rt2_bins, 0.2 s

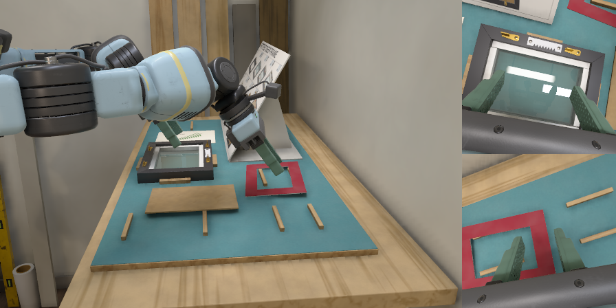R 724 37 82, 57 -7 -82, -12 -99 0, 42. L 511 240 88, 49 2 -87, 0 -100 -2, 90. Base. Camera 582 -717 384, 6 94 -34, 100 -7 -2

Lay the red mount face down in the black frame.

0 129 128 124 129 127 128 159 128 128 128 128 128 128 47 128 128 128
